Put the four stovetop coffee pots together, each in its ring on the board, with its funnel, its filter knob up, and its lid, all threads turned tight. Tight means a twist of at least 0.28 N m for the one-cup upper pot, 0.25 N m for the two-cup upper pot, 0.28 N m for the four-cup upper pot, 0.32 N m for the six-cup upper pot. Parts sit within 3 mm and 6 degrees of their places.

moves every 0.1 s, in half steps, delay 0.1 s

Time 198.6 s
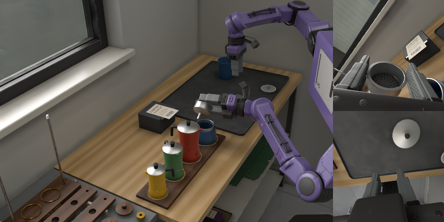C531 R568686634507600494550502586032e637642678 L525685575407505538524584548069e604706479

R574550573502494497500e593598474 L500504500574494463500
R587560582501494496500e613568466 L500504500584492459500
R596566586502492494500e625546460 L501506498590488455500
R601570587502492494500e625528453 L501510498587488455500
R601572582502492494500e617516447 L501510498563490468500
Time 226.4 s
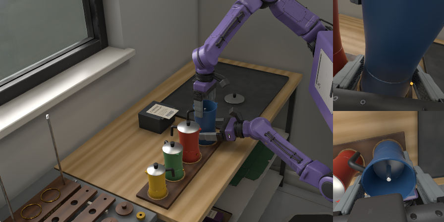C531 R528693574500600499566501575091e587597618 L526716575410522537538500593088e625713487

R502500501502576501500e510482468
R500500500503572499500
R500500500501574498500
R499500502500570500500
R499500502500550500500
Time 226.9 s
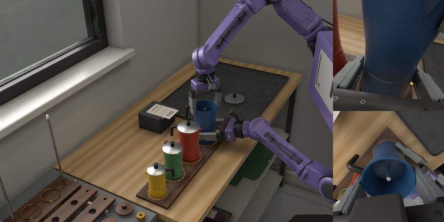C531 R528693574500600500595500532090e588594612 L526715575410522538539500592088e625714486

hold
hold
hold
L498506499498494499490
hold
hold
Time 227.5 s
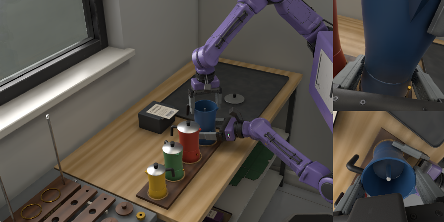C531 R528693574500600500598500519090e589593609 L526715575410522539540500592086e624714486

R499500502
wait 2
R499500502500506500510 L498506499499494497510
hold
L500502500
hold
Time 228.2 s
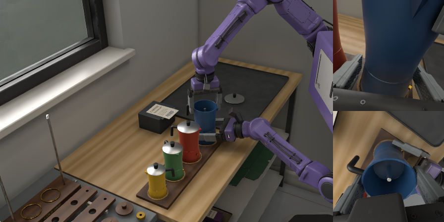C531 R528693574500600500598500517094e589593609 L526716575410523537538500592094e624714486

R503484502 L517494493
R506458509e517482517 L543488484
R517444529e531472533 L567482473
R532452559 L579480470
R548474592500502500500 L576472470e560504466
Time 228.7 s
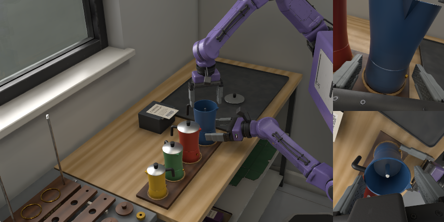C531 R530686577500600500599500517094e592590611 L534714571410523537538500593094e630714484

R560496614 L566460475e553502473
R565516625501502498460 L555446480e540500481
R568534627501502498460 L549434482e531498487
R566544626501502498460 L535442485e522498493
R566550626501502498477 L518466491e511500498
